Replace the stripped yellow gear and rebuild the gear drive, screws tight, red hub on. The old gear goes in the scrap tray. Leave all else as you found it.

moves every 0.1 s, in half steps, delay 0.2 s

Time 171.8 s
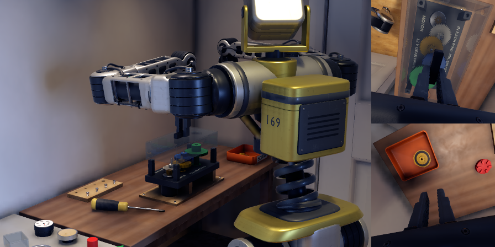C514 R540609734500600500432500427016e589557682 L502611658500600500416500554013e456565603

hold
L502500499
L502506499
L502510499
L500510500
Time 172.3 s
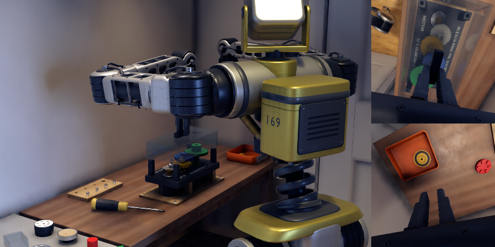C514 R540609734500600500432500427016e589557682 L502612658500600500416500554013e456565603

L500510500
L500512500498500501500
L500510500
L500510500
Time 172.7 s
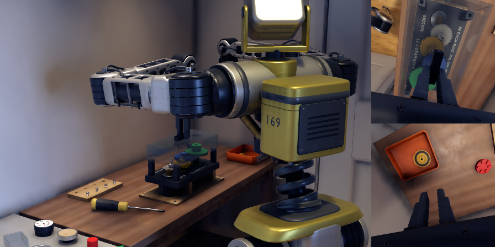C514 R540609734500600500432500427016e589557682 L502614658500600500416500554013e456566603

L500510500
L500510500
L500508500
L500508500
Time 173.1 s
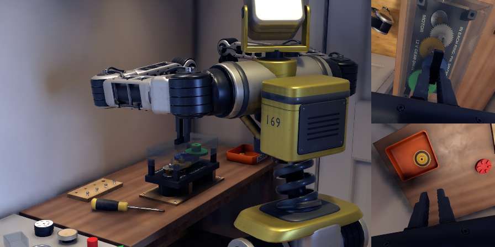C514 R540609734500600500432500427016e589557682 L502617658500600499416500554013e456567603

L500510500
L500510500
L500510500
L500510500
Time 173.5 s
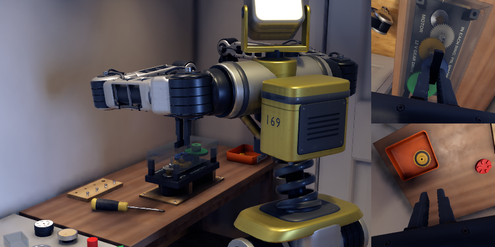C514 R540609734500600500432500427016e589557682 L502619658500600499416500554013e456569603

L500510500
L500510500
L499510498
L499510498
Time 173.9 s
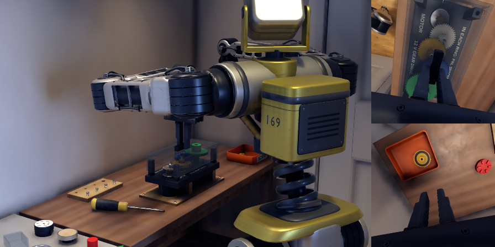C514 R540609734500600500432500427016e589557682 L502622658500600499416500554013e456570603

L500508500
L500508500
hold
hold
